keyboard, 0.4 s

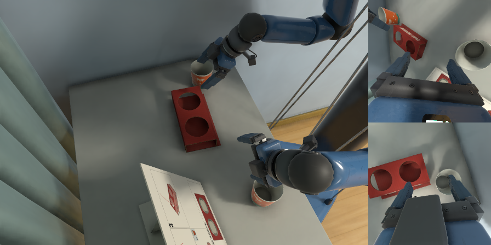R 63 695 638, -53 84 5, -9 -11 99, 94. L 167 658 313, -26 81 53, 34 58 -74, 94. Base. Camera 818, 0 84 54, 100 1 0

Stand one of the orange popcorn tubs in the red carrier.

R> d7 r1 w41 k6 e25 l6 L> d33 f4 s31 k17 e25 j15
